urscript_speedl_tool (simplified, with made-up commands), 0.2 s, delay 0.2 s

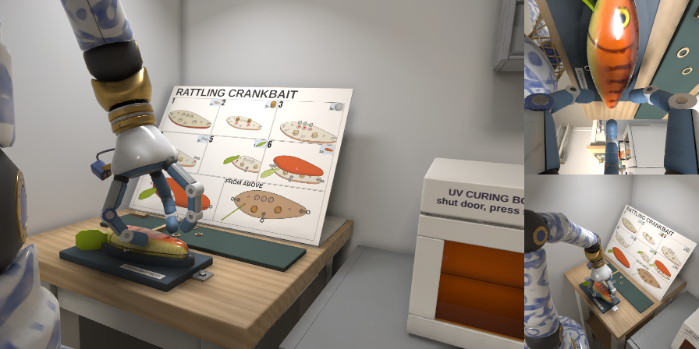R -123 179 509, 32 94 -15, 80 -19 57, 53, tips 0 -35 136, 30 17 136, -30 17 136. Camera 229, 1 18 98, 100 -4 0

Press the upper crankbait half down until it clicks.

speedl(in_tool([0.008, -0.006, -0.019, 0.07, 0.10, -0.01]), a=5)
rq_move(171)
set_thumb([0.000, 0.027, -0.012])
set_index([-0.019, -0.009, -0.020])
set_middle([0.021, -0.009, -0.017])
